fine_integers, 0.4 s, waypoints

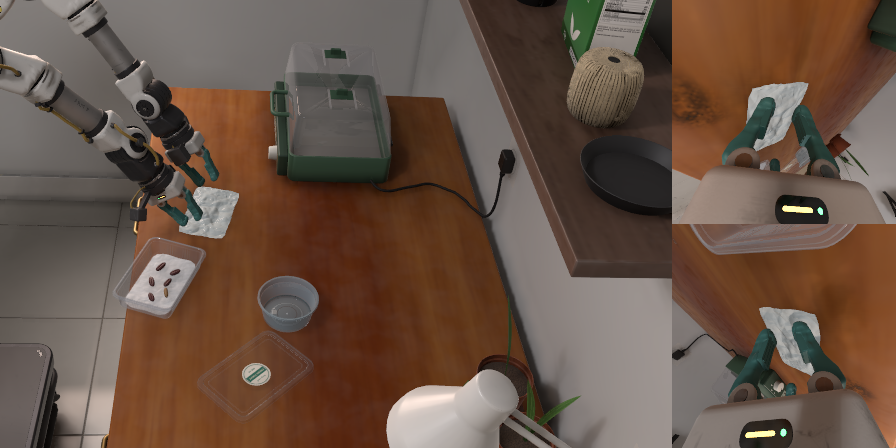R 560 53 39, 58 -5 -82, -80 18 -58, 19. L 589 177 40, 55 -19 -82, 80 -17 58, 20. Camera 642 -1236 1141, 12 75 -65, 99 -8 9
56031,5325,3869,-16733,20394,-5866,1900,58851,17700,3992,20298,16022,4405,1999

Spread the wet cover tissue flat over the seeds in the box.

56030,5256,2317,-16763,20195,-5655,1900,58838,17772,2355,20301,16028,4410,1999
